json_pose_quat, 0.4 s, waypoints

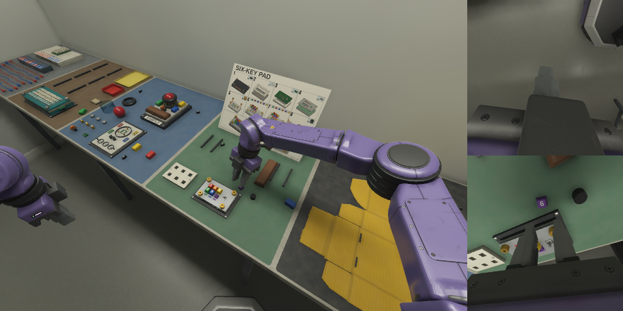R 520 -10 65, -18 19 -97, -71 -70 0, 26. L 331 440 151, 0 0 -100, -77 -64 0, 0. Base. Camera 128 2 638, 66 1 -75, 2 -100 0
{"right": {"position": [0.520, -0.010, 0.065], "rotation": [0.051, -0.915, 0.383, 0.121], "gripper": 0.026}, "left": {"position": [0.331, 0.440, 0.151], "rotation": [0.001, 0.907, -0.422, 0.003], "gripper": 0.000}, "base": [0.000, 0.000, 0.000]}

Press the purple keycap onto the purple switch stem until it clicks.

{"right": {"position": [0.523, -0.013, 0.023], "rotation": [0.078, -0.906, 0.366, 0.199]}}
